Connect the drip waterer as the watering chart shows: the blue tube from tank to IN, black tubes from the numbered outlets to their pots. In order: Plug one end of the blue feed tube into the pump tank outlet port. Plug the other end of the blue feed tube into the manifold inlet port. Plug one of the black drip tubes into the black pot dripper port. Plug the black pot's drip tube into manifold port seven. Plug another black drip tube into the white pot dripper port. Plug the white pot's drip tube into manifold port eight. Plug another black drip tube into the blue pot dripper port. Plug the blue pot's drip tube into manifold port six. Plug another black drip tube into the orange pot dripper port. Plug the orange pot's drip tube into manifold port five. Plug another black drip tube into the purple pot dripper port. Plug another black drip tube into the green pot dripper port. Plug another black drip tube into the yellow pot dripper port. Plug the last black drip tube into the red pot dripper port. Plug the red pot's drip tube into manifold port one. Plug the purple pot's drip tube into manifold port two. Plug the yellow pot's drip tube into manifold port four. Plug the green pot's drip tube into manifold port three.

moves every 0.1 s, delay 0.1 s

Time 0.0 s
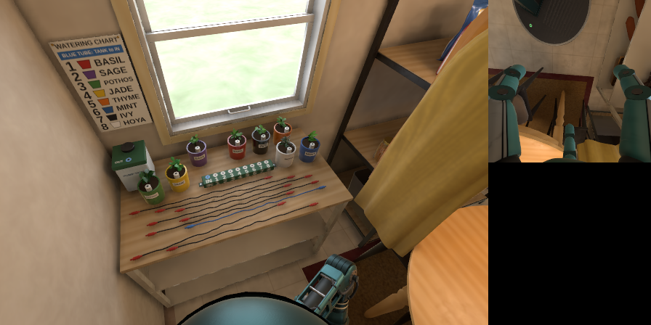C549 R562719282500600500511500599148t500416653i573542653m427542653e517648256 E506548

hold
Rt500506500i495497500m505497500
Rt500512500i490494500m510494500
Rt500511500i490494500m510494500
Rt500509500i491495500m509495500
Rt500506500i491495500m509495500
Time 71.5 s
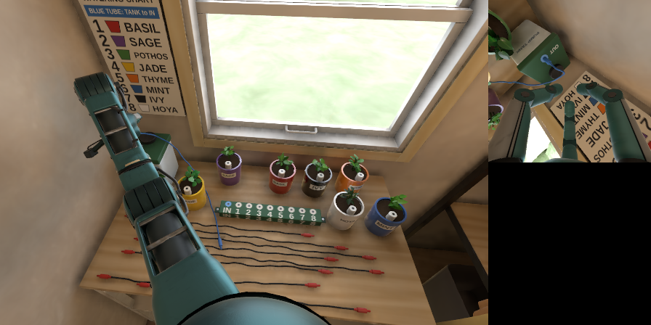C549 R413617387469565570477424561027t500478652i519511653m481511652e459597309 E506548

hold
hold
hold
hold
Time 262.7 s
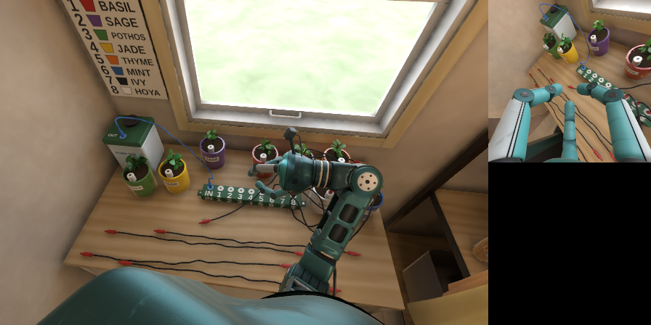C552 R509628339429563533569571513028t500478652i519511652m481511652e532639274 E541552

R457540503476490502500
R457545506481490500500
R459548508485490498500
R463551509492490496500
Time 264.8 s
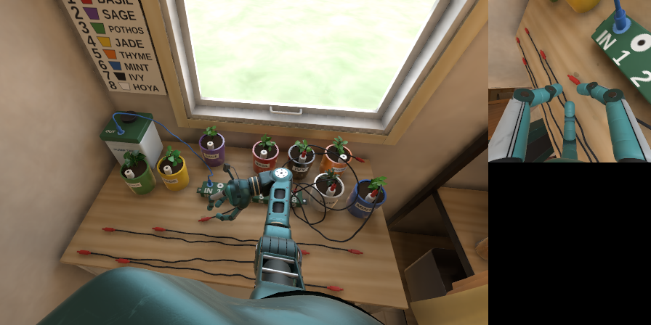C552 R478680343431572489571569512028t500478652i519511652m481511652e519634289 E541552

R500513500e500517499
R500505500
hold
hold
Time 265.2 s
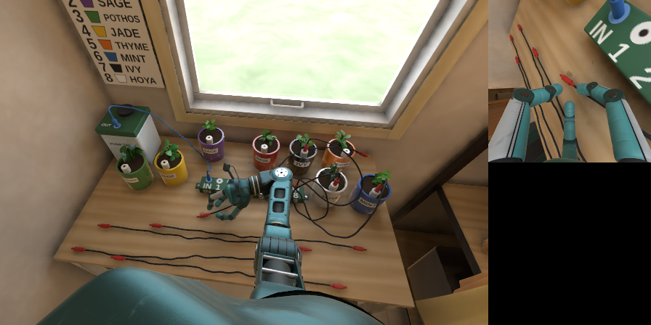C552 R478679343431572489571569512028t500478652i519511652m481511652e519634289 E541552

hold
hold
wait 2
R493504499
R486508498
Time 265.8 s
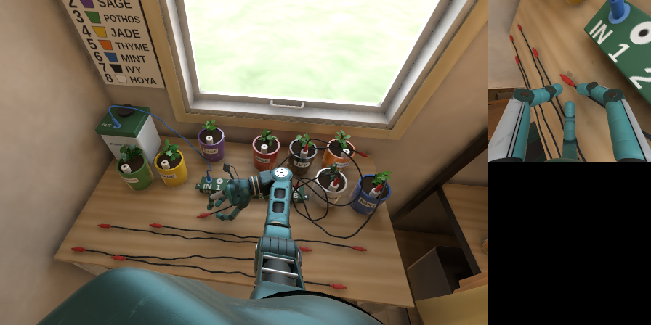C552 R478680343431572489571569512028t500478652i519511652m481511652e519634289 E541552

R481511497
R482510497500499500500
R485510498
R488510499
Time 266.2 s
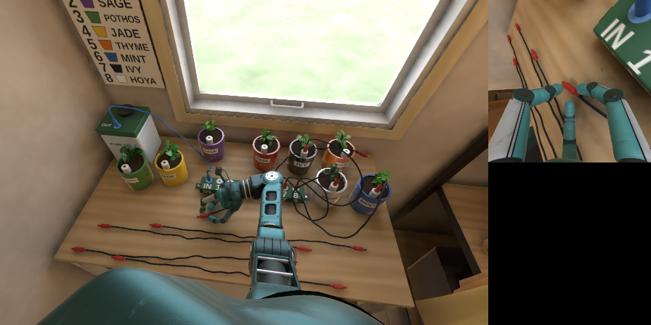C552 R471684342432572488571569512028t500478652i519511652m481511652e516634289 E541552

R492509499
R496506499
R498506499
Rm498501501
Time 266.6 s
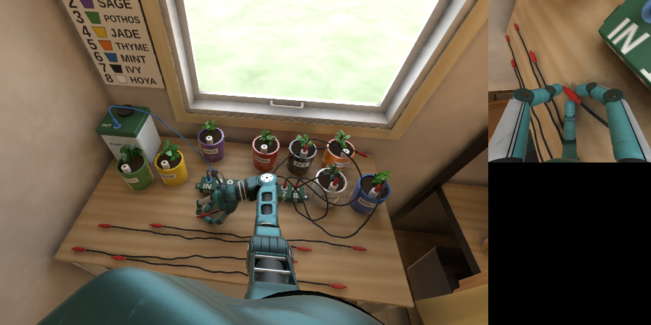C552 R468686343431572489571570512026t500478652i518510651m483510651e514634290 E541552

R498505499i502501502m497502502
Ri503502502
Rm496502502
Rt500502500i501500502m499501502
Rt500505500i498499501m502499501
hold
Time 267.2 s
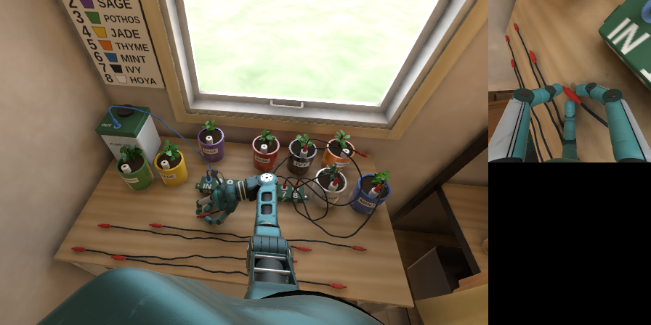C552 R468686343431572489571570512025t500478652i517510651m483510651e514633290 E541552

Rt500505500i497498501m502499501
Rt500505500i498499501m502499501
Rt500505500i502501501m497501501
Rt500505500
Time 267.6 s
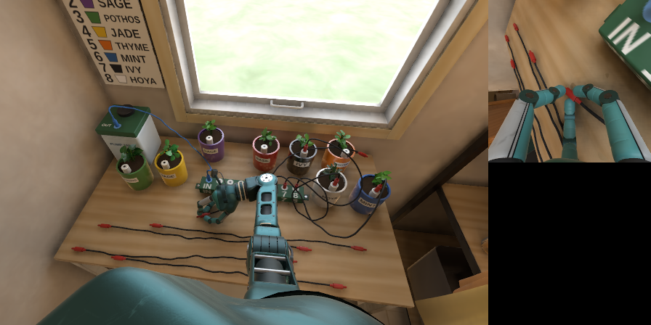C552 R468686342431572489571570512014t500484652i513508652m486508651e514633290 E541552

Rt500502499i496498499m503498499
Rt500511493i484490491m516491491
Rt500521485i471483478m529483479
Rt500527480i464479467m536479468
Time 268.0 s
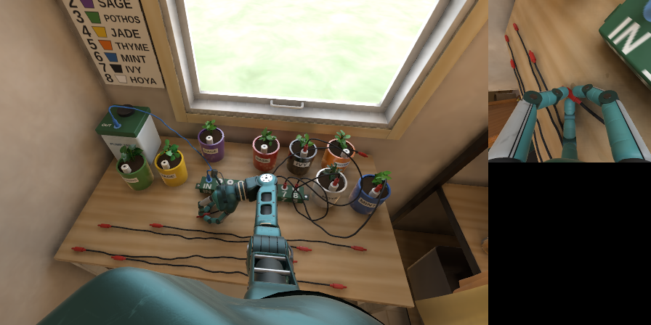C552 R468686342431572488571570512009t500491650i512507651m488507651e514633290 E541552

Rt500520485i464479466m536480467
Rt500517488
R500504499t500515489i466481469m534480469
Ri466481468
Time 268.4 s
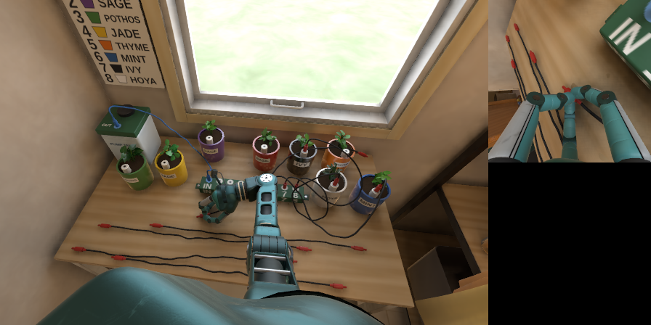C552 R468686342431572489570570512000t500501644i510506650m489506650e514633290 E541552

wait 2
Rt500493500
Rt500490500
Rt500488500
Rt500497501
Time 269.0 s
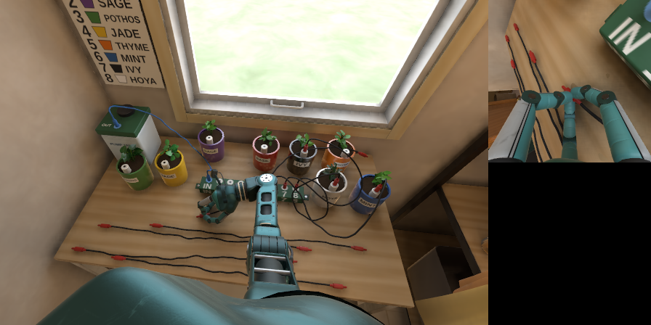C552 R468686342431572489571570512003t500494643i509505650m489506650e514633290 E541552

Rt500504501
hold
hold
hold
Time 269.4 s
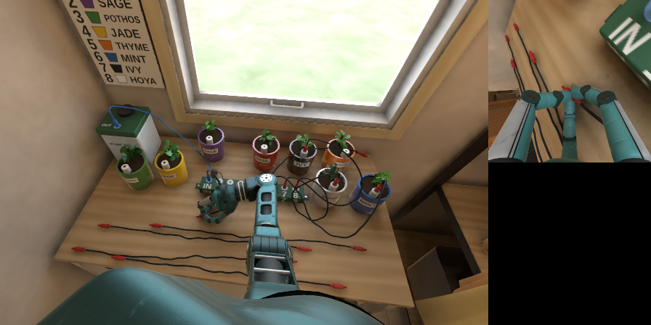C552 R468686342431572489571570513002t500495645i509505650m489506650e514633290 E541552

hold
R500498499
R500492499
R501481499
R502472499
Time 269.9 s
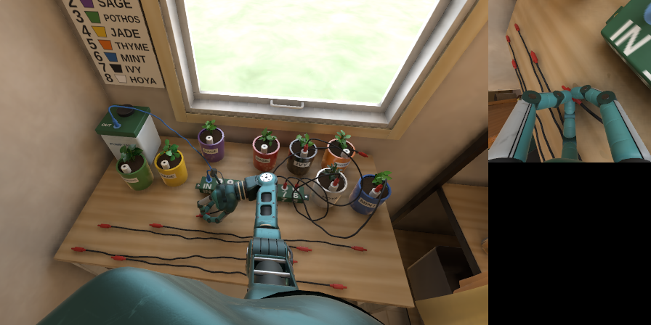C552 R468684342432572488571569512002t500495645i509505650m489506650e514634288 E541552

R504462499
R505455499
R507450500499501502500
R510449500499501503500
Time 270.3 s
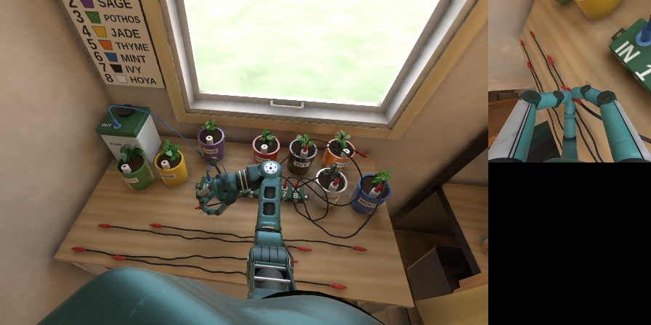C552 R469667342432572489571569512002t500495645i509505650m489506650e514637285 E541552

R512448500499501503500
R514448500500501503500
R515448500500502504500
R517448501499502505500
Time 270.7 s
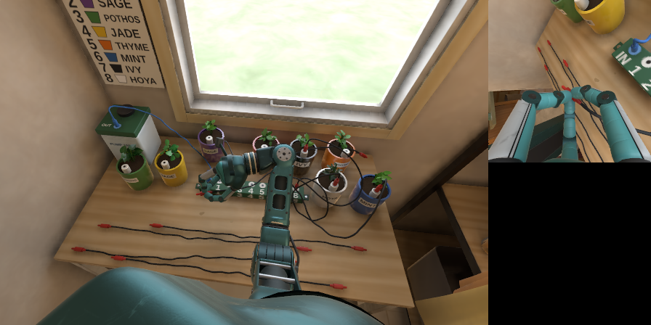C552 R475646342429569490569572510002t500495645i509505650m489506650e517636286 E541552

R518449502499502506500
R519450503499502506500
R519450503499501507500
R519450504499501507500
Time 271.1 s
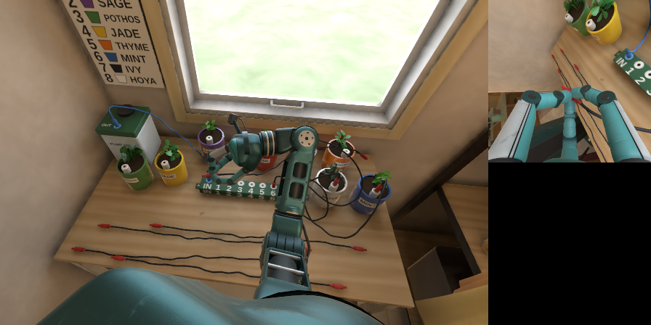C552 R482624342423563492563577507002t500495645i509505650m489506650e522632291 E541552

R520450505499502508500
R521450505499502509500
R521451506499502510500
R522451507499501510500
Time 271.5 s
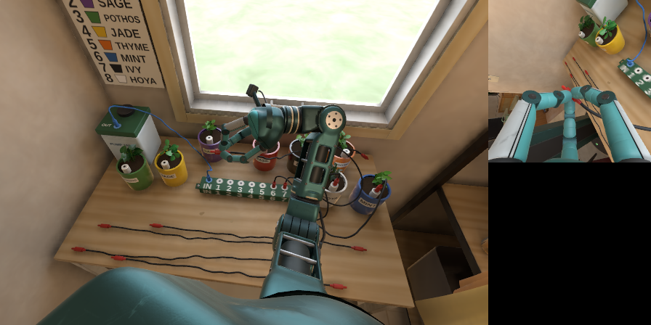C552 R490603344416554493554584505002t500495645i509505650m489506650e529625297 E541552

R522451507499501510500
R522452507499502510500
R522453508499503511500
R523452509499503512500
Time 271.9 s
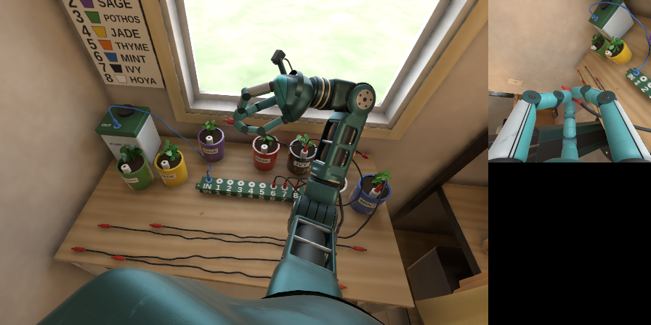C552 R499582347409541494541591502002t500495645i509505650m489506650e537615303 E541552

R523452509500502512500
R523453509500502512500
R523454509500503512500
R523453510500503512500
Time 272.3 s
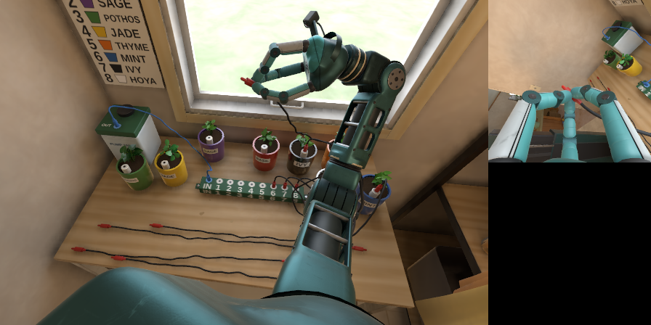C552 R509561351403525497525597501002t500495645i509505650m489506650e544606307 E541552

R524453510500503512500
R523453509500504513500
R522453508500504513500
R520452508500504513500
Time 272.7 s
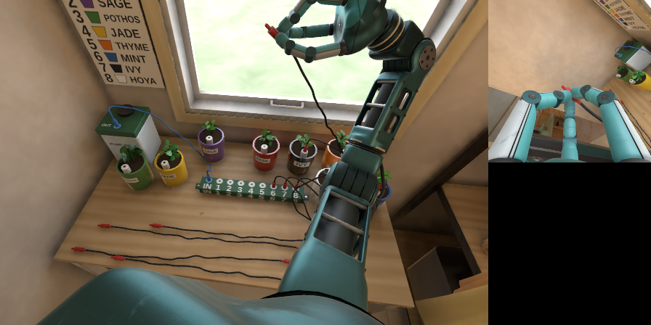C552 R519541355400507502507600500002t500495645i509505650m489506650e550595309 E541552

R518450506501503513500
R516450504501503513500
R514449502501502512500
R511448500500502512500
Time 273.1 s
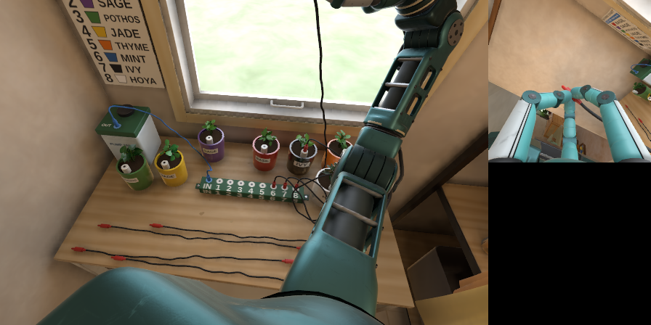C552 R526520358401489506489599501002t500495645i509505650m489506650e554585311 E541552

R507447497500501511500
R503448494501501511500
R499448489501501510500
R497451483500500509500
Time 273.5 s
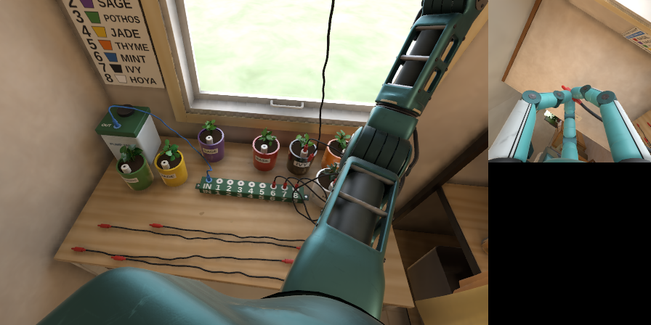C552 R529497356404474507474596502002t500495645i509505650m489506650e555576312 E541552

R494457476500500506500
R493465472501500504500
R493475471
R494484473
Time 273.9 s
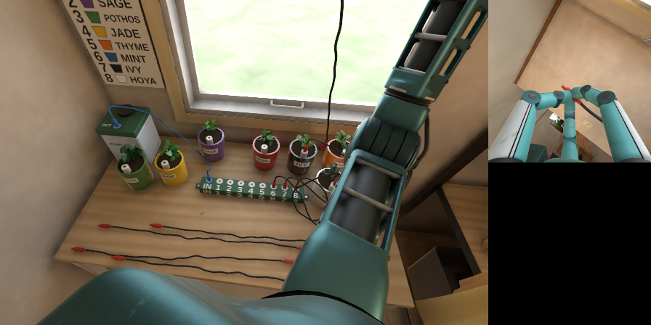C552 R527480346406467506467594503002t500495645i509505650m489506650e556571312 E541552

R495491480
R497494486
R498497493
hold
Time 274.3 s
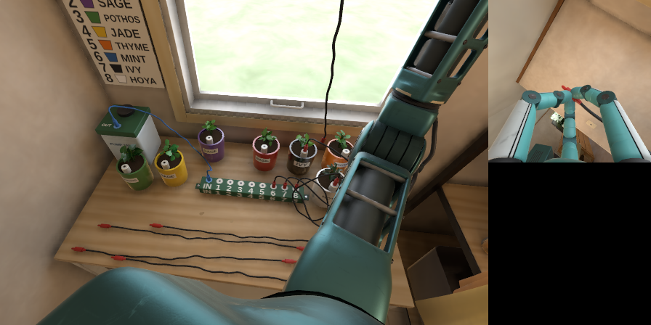C552 R525476338406466507467594503002t500495645i509505650m489506650e557571311 E541552

hold
R500500500
hold
hold
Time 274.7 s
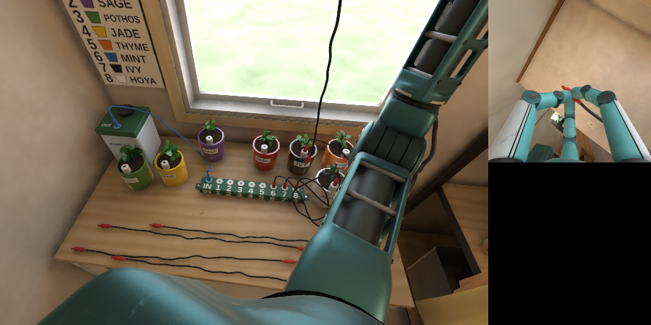C552 R525476338406466506466594503002t500495645i509505650m489506650e557572311 E541552

hold
hold
hold
hold
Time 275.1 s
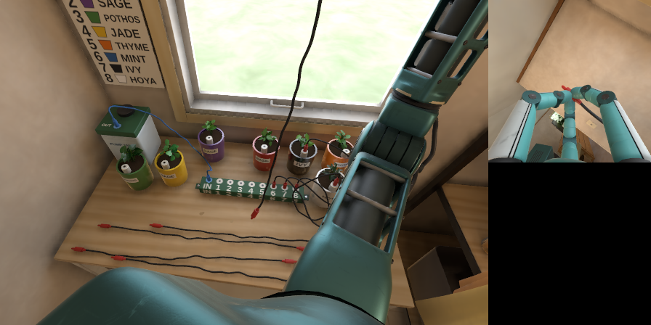C552 R525476338406466506466594503002t500495645i509505650m489506650e557572311 E541552

hold
hold
hold
hold
